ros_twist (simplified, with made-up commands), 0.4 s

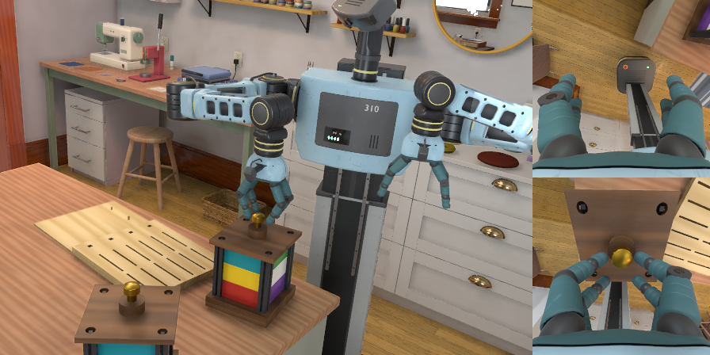R 465 -129 210, 0 0 -100, -14 -99 0, 32, tips 18 -24 131, 19 24 131, -19 24 131, -19 -24 131. L 370 169 277, 0 0 -100, 0 -100 0, 112, tips 19 66 131, 19 -66 131, -19 -66 131, -19 66 131. Base. Camera 1513 147 712, -90 -24 -36, -28 96 8

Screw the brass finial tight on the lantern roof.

right_twist: {linear: {x: 0.017, y: -0.033, z: 0.000}, angular: {x: 0.00, y: 0.00, z: 2.06}}
right_gripper: {position: 0.033}
right_thumb: {thumb_x: 0.000, thumb_y: 0.000, thumb_z: 0.000}
right_index: {index_x: 0.000, index_y: 0.000, index_z: 0.000}
right_middle: {middle_x: 0.000, middle_y: 0.000, middle_z: 0.000}
right_ring: {ring_x: 0.000, ring_y: 0.000, ring_z: 0.000}
left_twist: {linear: {x: 0.000, y: 0.000, z: 0.000}, angular: {x: 0.00, y: 0.00, z: 0.00}}
left_gripper: {position: 0.112}
left_thumb: {thumb_x: 0.000, thumb_y: 0.000, thumb_z: 0.000}
left_index: {index_x: 0.000, index_y: 0.000, index_z: 0.000}
left_middle: {middle_x: 0.000, middle_y: 0.000, middle_z: 0.000}
left_ring: {ring_x: 0.000, ring_y: 0.000, ring_z: 0.000}
cmd_vel: {linear: {x: 0.000, y: 0.000}, angular: {z: 0.000}}
